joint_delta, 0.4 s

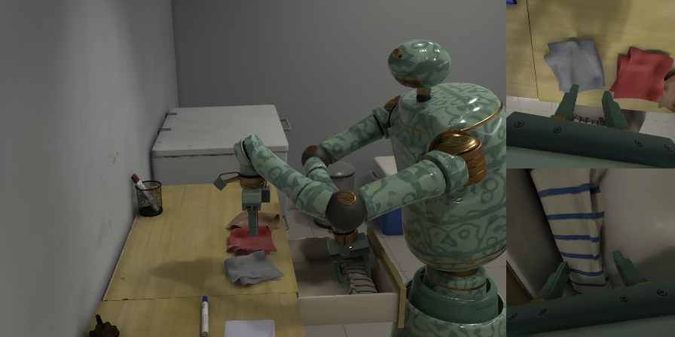R joints 81 1 -104 98 103 -94 38, 324 60 658, -20 -1 -98, 98 0 -20, 72. L joints 89 22 -59 79 123 -140 97, 612 147 863, 0 -1 -100, -9 -100 2, 40. Torso joints 184. Base. Camera 632 1461 1482, -2 -94 -33, -100 3 -3

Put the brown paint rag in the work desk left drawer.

R510499493511473498521510 B500500500
